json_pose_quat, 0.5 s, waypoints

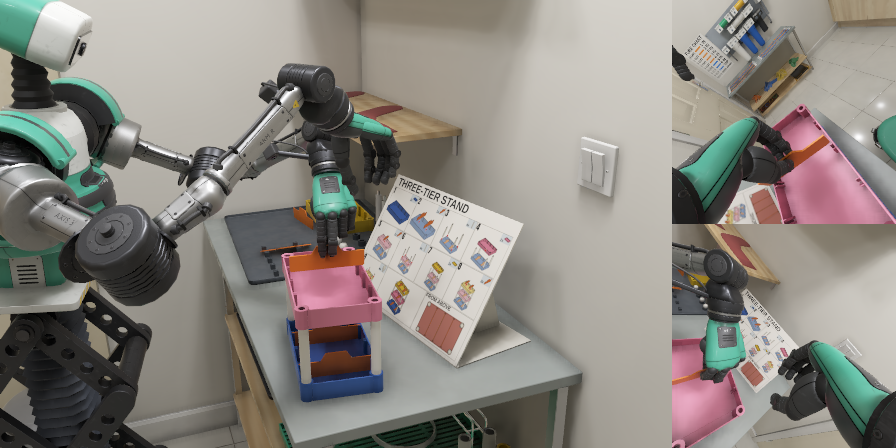R 553 -176 398, 12 11 -99, 75 64 16, 29, tips 15 25 124, 21 69 125, 4 69 125, -12 70 122, -28 72 109. L 502 -64 239, 1 4 -100, 0 100 4, 0, tips 15 -40 125, 23 -55 125, 6 -54 125, -10 -43 56, -22 -42 51. Base. Camera 380 -1168 694, 12 93 -34, 99 -14 -4
{"right": {"position": [0.553, -0.176, 0.398], "rotation": [0.032, 0.417, 0.905, 0.073], "gripper": 0.029, "thumb": [0.015, 0.025, 0.124], "index": [0.021, 0.069, 0.125], "middle": [0.004, 0.069, 0.125], "ring": [-0.012, 0.070, 0.122], "little": [-0.028, 0.072, 0.109]}, "left": {"position": [0.502, -0.064, 0.239], "rotation": [0.004, 0.001, 1.000, 0.018], "gripper": 0.000, "thumb": [0.015, -0.040, 0.125], "index": [0.023, -0.055, 0.125], "middle": [0.006, -0.054, 0.125], "ring": [-0.010, -0.043, 0.056], "little": [-0.022, -0.042, 0.051]}, "base": [0.000, 0.000, 0.000]}

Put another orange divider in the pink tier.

{"right": {"gripper": 0.030, "index": [0.021, 0.069, 0.126], "little": [-0.027, 0.072, 0.109]}, "left": {"position": [0.501, -0.061, 0.227], "rotation": [0.049, 0.010, 0.999, -0.005], "thumb": [0.017, -0.051, 0.121], "index": [0.022, -0.049, 0.123], "middle": [0.006, -0.048, 0.123], "ring": [-0.010, -0.042, 0.056], "little": [-0.021, -0.042, 0.051]}}
